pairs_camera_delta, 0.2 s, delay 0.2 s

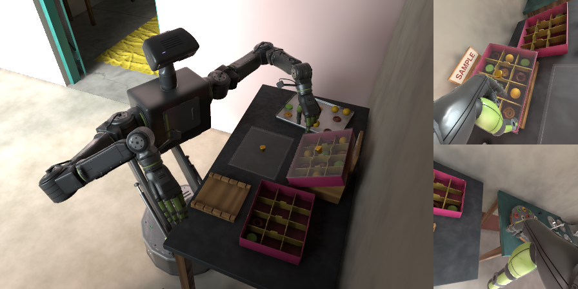R -131 177 998, 2 72 69, 61 54 -58, 96, tips 15 -12 123, 21 106 124, 4 106 125, -13 107 122, -28 104 102. L 358 -76 1375, 0 74 68, -33 -64 69, 29, tips 15 -16 125, 15 -77 125, 6 -44 74, -10 -40 66, -22 -39 60. Base. Camera 1053, -2 -72 -69

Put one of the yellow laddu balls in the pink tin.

R: position x=+0 y=+0 z=+0 rotation rx=+0.0 ry=+0.0 rz=+0.1 | L: position x=+56 y=-44 z=+75 rotation rx=+0.4 ry=-0.7 rz=-1.3 grip=+1 thumb thumb_x=+0 thumb_y=+0 thumb_z=+0 index index_x=+0 index_y=+0 index_z=+0 middle middle_x=+0 middle_y=+0 middle_z=-1 ring ring_x=+0 ring_y=+0 ring_z=+0 little little_x=+0 little_y=+0 little_z=+0 | base forward=+0 left=+0 turn_left=+0.0
